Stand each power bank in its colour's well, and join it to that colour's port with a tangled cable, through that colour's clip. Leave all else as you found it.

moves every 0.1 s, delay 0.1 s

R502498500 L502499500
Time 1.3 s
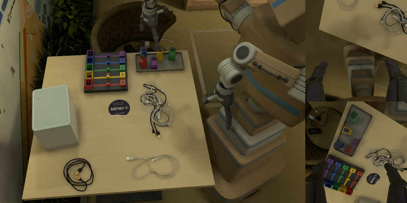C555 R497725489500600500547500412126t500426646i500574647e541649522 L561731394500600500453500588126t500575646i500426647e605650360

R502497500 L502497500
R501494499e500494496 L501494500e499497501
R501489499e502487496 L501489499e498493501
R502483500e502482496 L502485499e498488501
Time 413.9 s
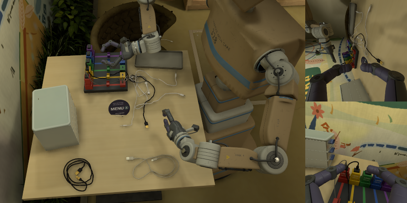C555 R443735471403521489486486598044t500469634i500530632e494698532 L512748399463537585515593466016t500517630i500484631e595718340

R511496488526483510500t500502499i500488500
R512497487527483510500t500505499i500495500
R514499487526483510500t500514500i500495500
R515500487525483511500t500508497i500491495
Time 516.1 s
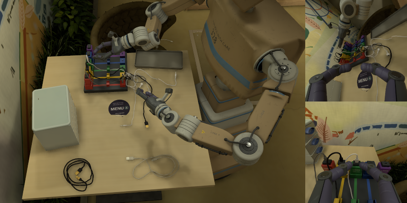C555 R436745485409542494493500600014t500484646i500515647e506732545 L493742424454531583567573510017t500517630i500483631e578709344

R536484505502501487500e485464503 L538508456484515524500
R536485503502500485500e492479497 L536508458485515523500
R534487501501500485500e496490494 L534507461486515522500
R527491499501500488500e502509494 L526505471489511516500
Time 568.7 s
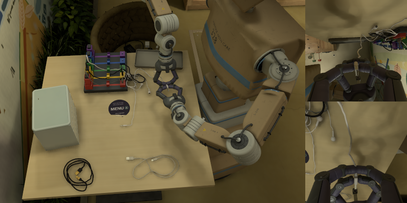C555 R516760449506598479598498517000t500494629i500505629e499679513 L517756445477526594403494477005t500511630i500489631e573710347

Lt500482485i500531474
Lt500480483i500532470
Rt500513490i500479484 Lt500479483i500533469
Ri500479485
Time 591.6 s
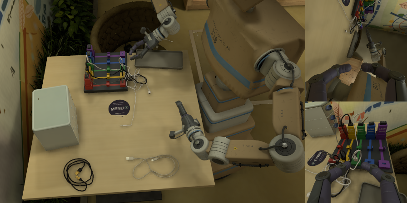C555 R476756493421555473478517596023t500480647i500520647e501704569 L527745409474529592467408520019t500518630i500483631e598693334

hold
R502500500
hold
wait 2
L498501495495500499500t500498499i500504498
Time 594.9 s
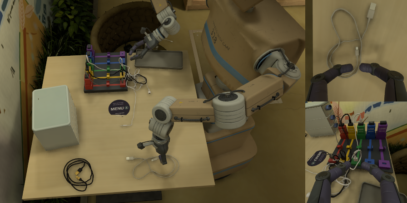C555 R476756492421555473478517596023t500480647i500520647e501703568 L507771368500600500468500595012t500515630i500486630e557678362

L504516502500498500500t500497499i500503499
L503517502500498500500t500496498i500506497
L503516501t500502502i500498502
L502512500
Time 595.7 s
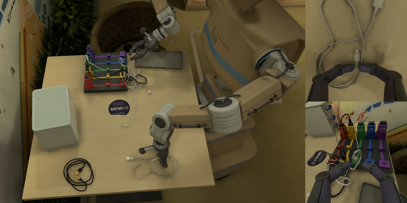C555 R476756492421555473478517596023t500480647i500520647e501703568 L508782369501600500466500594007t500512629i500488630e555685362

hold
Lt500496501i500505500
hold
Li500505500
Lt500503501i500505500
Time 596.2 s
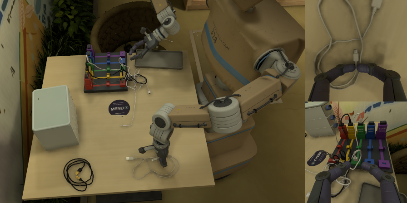C555 R476756492421555473478517596023t500480647i500520647e501703568 L508782369500600500466500594002t500510629i500491631e555685362

Li500505500
Lt500498499i500505496
Lt500496499i500505496
Lt500495499i500506496
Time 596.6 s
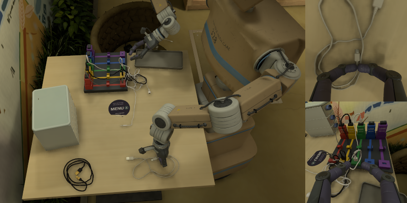C555 R476756492421555473478517596023t500480647i500520647e501703568 L508782369500600500466500594000t500510629i500495630e555685362

Lt500495499i500507496
L502500499t500495498i500508495
Lt500494497i500509494
Li500510493
L502499499
L502496499t500493497i500511493
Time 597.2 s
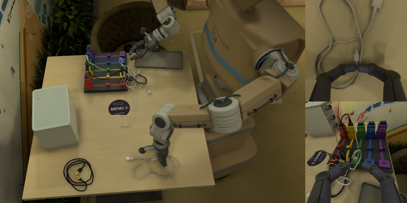C555 R476756492421555473478517596023t500480647i500520647e501703568 L508782369500600500466500594000t500509629i500494631e555685362

L502492500t500492496i500512492
L501487503500504501500i500513491
L502481505500510501500t500491495i500514490
L502480506500513500500i500515490
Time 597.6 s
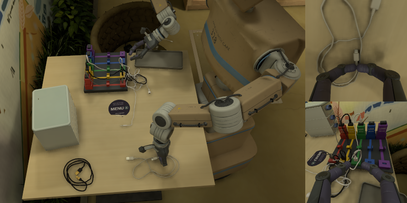C555 R476756492421555473478517596023t500480647i500520647e501703568 L508780369500600500467500594000t500509629i500494631e556683361

L502483506500513499500t500490494i500516489
L502488504500509499500i500517488
Lt500489493i500518487
hold
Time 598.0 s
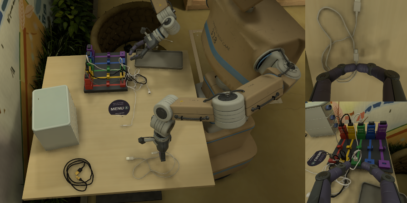C555 R476756492421555473478517596023t500480647i500520647e501703568 L508773372500600500485500599000t500508629i500493631e557677362

hold
hold
L504497504501503500500
L507496508501506500500
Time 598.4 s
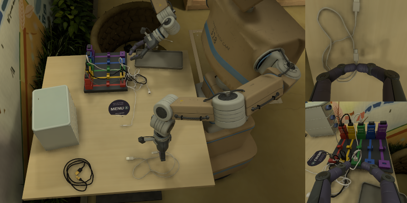C555 R476756492421555473478517596023t500480647i500520647e501703568 L508773372501600500486500599000t500508630i500493632e557677362

L511496514500510501500
L514495519500515501500
L517494522500517500500
L517494523500518499500
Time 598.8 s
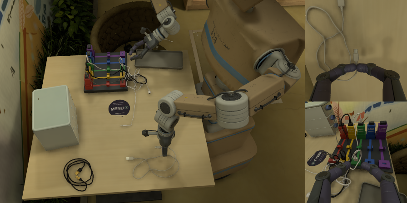C555 R476756492421555473478517596023t500480647i500520647e501703568 L513771377500600500501500600000t500508630i500493632e558675360

L517494523500518499500
L517494524500517500500
L518496528500515500500
L518498531501512500500
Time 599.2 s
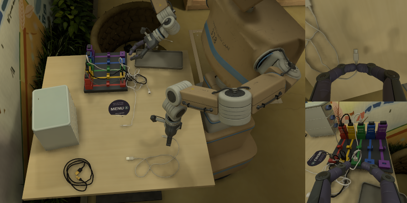C555 R476756492421555473478517596023t500480647i500520647e501703568 L520769387500600500528500596000t500508630i500493632e559671361

L516500535501509500500
L516503539500506499500
L516504541500505499500
L516504541501504500500
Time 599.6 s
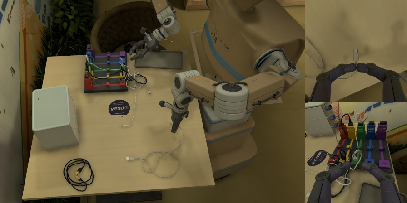C555 R476756492421555473478517596023t500480647i500520647e501703568 L527770402500600500542500591000t500508630i500493632e555671366

L514504539
L513504539500499500500
L507504537500494500500
L503504537501489500500
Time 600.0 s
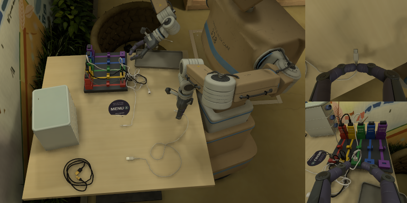C555 R476756492421555473478517596023t500480647i500520647e501703568 L534772420500600500544500590000t500508630i500493632e549673377

L500504535501485500500e488506531
L498504533500482500500
L496504531500480500500
L494505527501478500500t500488492i500521485
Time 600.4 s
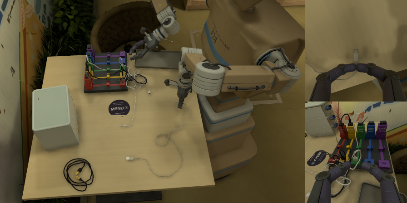C555 R476756493421555473478517596023t500480647i500520647e501703568 L534774435500600500524500597000t500508630i500493632e543676391

L490506520501476501500i500520485
L487508514500474501500i500519486
L486508510500474500500
L486508506500477500500i500521484
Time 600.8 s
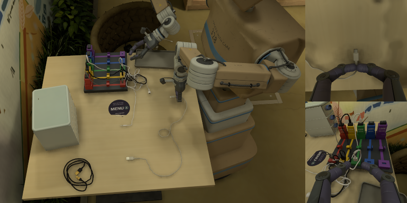C555 R476756493421555473478517596023t500480647i500520647e501703568 L530778445501600500488500599000t500508630i500493632e541681400

L488507503500483501500i500519486
L491506501500490501500
L495504499500495501500
L498502498
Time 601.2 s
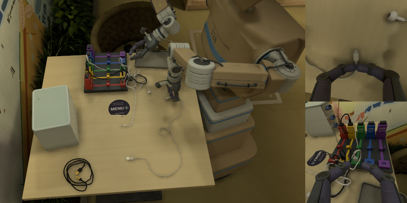C555 R476756493421555473478517596023t500480647i500520647e501703568 L524781447501600500463500593000t500508630i500493632e540686403

hold
hold
Lt500489492
Lt500493495i500513490
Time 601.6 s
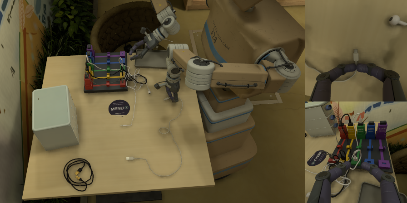C555 R476756493421555473478517596023t500480647i500520647e501703568 L523782447500600500461500592000t500508630i500493632e540686403

L501499500t500501498i500501496
Lt500507500i500493499
Lt500507501i500491500
Lt500506501i500491501
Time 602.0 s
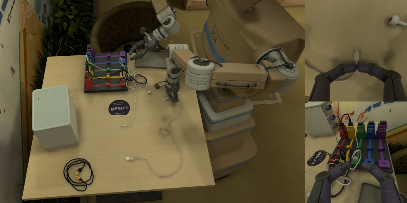C555 R476756493421555473478517596023t500480647i500520647e501703568 L523782447500600500461500592005t500512629i500491630e540686403

Li500496501
Li500499500
hold
hold
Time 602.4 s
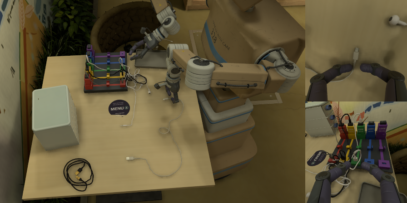C555 R476756493421555473478517596023t500480647i500520647e501703568 L523782447500600500461500592015t500516630i500485631e540686403

hold
L501498499
L501495499
L501491499
L501486498
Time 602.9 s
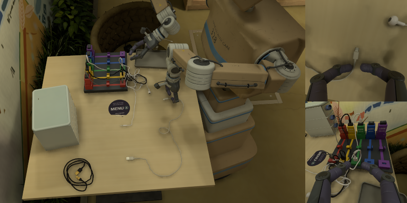C555 R476756493421555473478517596023t500480647i500520647e501703568 L523781447500600500461500592015t500516630i500485631e540686403

L502478495501500500500
L502471491503500501500
L500468482508500504500
L499470473514500506500
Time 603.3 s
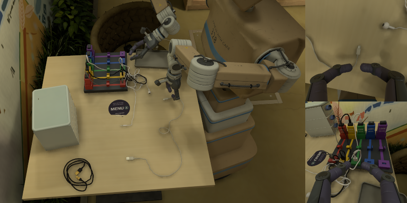C555 R476756493421555472478517596023t500480647i500520647e501703568 L523771445498600504461496592015t500516630i500485631e541680398

L498474463521500509500
L498479458527500512500
L498482455529500513500
L498483454530500513500
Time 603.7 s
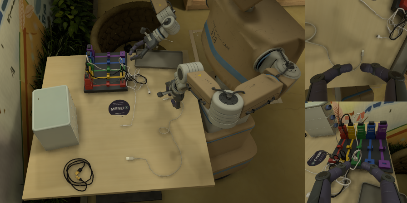C555 R476756492421555472478517596023t500480647i500520647e501703568 L521761430485592536464460585015t500516630i500485631e555680364

L497482454531499514500
L496483455529499514500
L495485457528499513500
L495486461526500512500
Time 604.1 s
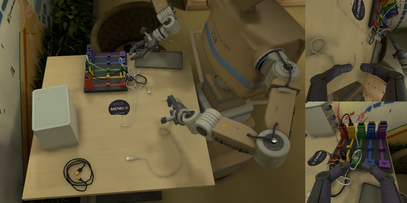C555 R476756492421555473478517596023t500480647i500520647e501703568 L518752411469563571475422558015t500516630i500485631e587693338

L497490469520500509500
L499494481513500506500
L499496491507500503500
L500498498
